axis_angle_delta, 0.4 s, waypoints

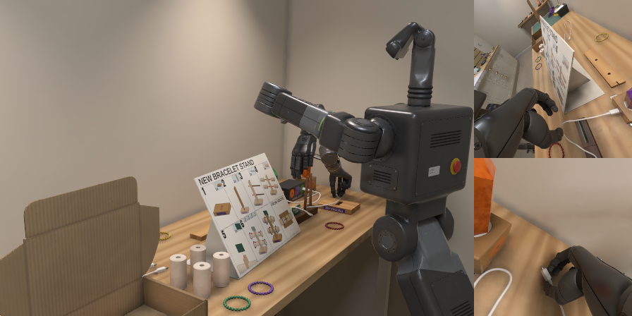R 560 -320 16, 1 0 -100, 14 -99 0, 22, tips 15 28 124, 24 65 125, 6 65 125, -10 40 64, -22 39 58. L 407 54 192, 6 -7 -100, 50 -86 9, 32, tips 15 -24 124, 23 -70 125, 6 -70 125, -10 -40 66, -22 -39 59. Base. Camera -789 1185 604, 79 -57 -22, -58 -81 1

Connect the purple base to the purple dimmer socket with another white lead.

right position: 0.5 0.0 -0.1; rotation: 0.01 -0.03 -1.00 10.6; thumb: 0.0 0.0 0.0; index: 0.0 0.0 0.0; middle: 0.0 0.0 0.0; ring: 0.0 0.0 0.1; little: 0.0 0.0 0.2
left position: 0.0 0.0 0.0; gripper: 3.1; thumb: 0.0 0.1 0.0; index: 0.1 0.0 0.0; middle: 0.0 0.0 0.0; ring: 0.0 0.0 0.0; little: 0.0 0.0 0.0
